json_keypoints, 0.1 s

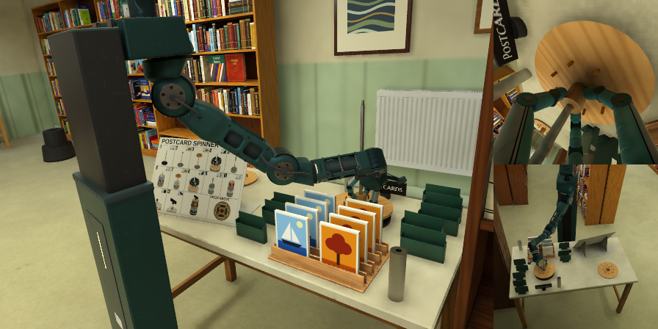R 628 -187 798, 20 45 -87, -97 -5 -25, 30, tips 0 -25 152, 20 11 151, -20 12 152. Base. Camera -364 -830 1333, 59 74 -32, 77 -64 -8
{"arm": {"points": [603.9, -240.6, 902.1, 652.4, -185.2, 804.0, 603.5, -187.8, 791.4], "thumb": [0.0, -24.7, 152.3], "index": [19.6, 11.3, 151.4], "middle": [-20.2, 11.6, 152.0]}, "base": [0.0, 0.0, 0.000]}

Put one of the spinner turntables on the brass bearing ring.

{"arm": {"points": [604.6, -240.9, 896.8, 646.0, -184.7, 797.6, 612.2, -186.4, 788.7], "thumb": [0.0, -5.8, 142.9], "index": [7.5, -0.8, 145.3], "middle": [-5.2, -6.4, 141.5]}}
